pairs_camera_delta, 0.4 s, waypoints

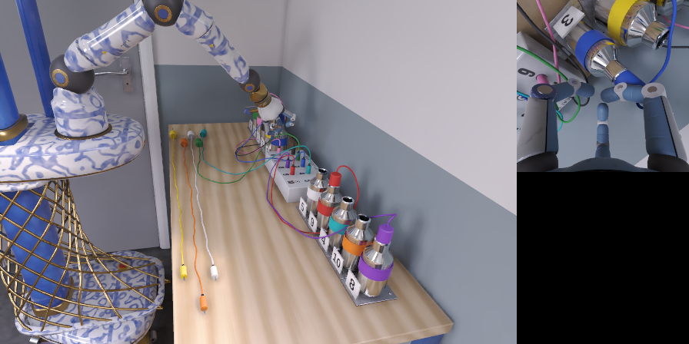R 94 -169 1221, 49 48 73, 61 -79 11, 19, tips 0 -22 133, 9 1 126, -19 11 132. Base. Camera 559, 6 -88 -47

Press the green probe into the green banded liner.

position x=-1 y=-6 z=+20 rotation rx=-1.8 ry=+0.4 rz=+0.9 grip=+34 thumb thumb_x=+0 thumb_y=-1 thumb_z=+0 index index_x=+41 index_y=+35 index_z=+13 middle middle_x=+0 middle_y=+0 middle_z=+0 | base forward=+0 left=+3 turn_left=+0.0
